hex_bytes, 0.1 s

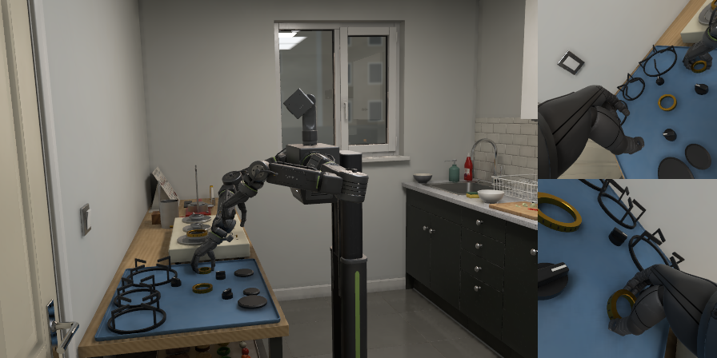R -274 593 1741, -1 100 0, -91 -1 -41, 47, tips 13 8 105, 17 67 105, 3 68 105, -11 63 102, -23 63 92. L -127 349 1475, 1 100 0, 100 0 -8, 26, tips 13 -13 104, 12 -66 105, 5 -37 63, -8 -34 56, -18 -33 50. Base. Camera 609, 0 14 99, 100 3 0

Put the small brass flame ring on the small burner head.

7E680374C8008008009BC800800800800800800800800800800800800800800800800800800800800800ADE800800800800800800800800800800800800800800800800800800
